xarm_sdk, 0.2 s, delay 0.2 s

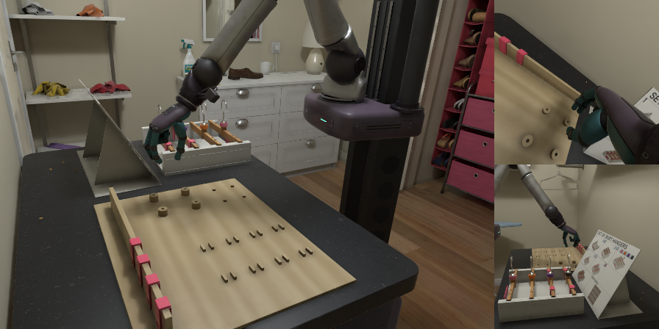R 594 95 886, 2 1 -100, 98 20 2, 34, tips 14 22 124, 23 71 125, 7 72 125, -10 41 66, -21 39 59. Base. Camera 649 987 1223, -27 -89 -37, -96 28 3
arm.set_servo_cartesian([594.0, 94.9, 885.6, 179.0, -0.4, 101.8])
arm.set_gripper_position(305)
arm.move_thumb(14.4, 21.9, 123.9)
arm.move_index(23.3, 71.0, 124.9)
arm.move_middle(6.7, 71.6, 125.3)
arm.move_ring(-10.2, 40.6, 65.6)
arm.move_little(-21.4, 38.6, 59.4)
base.move(0.0, 0.0, 0.0)

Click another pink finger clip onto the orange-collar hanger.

arm.set_servo_cartesian([622.6, 176.5, 881.7, 179.0, -0.3, 102.3])
arm.set_gripper_position(306)
arm.move_thumb(14.5, 22.0, 124.0)
arm.move_index(23.3, 71.1, 124.8)
arm.move_middle(6.6, 72.2, 124.6)
arm.move_ring(-10.2, 39.8, 66.2)
arm.move_little(-21.0, 38.4, 58.7)
